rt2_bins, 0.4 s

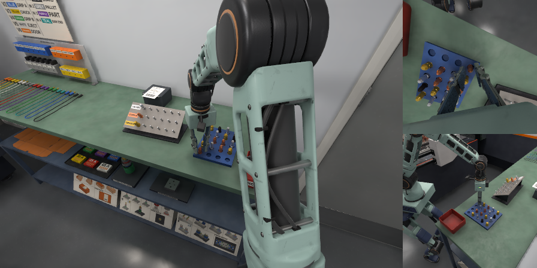R 507 52 44, -1 1 -100, -16 99 1, 27. Base. Camera 3 123 562, 74 -11 -66, -15 -99 0

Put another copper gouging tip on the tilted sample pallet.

0 128 128 123 128 128 128 206 128 128 128
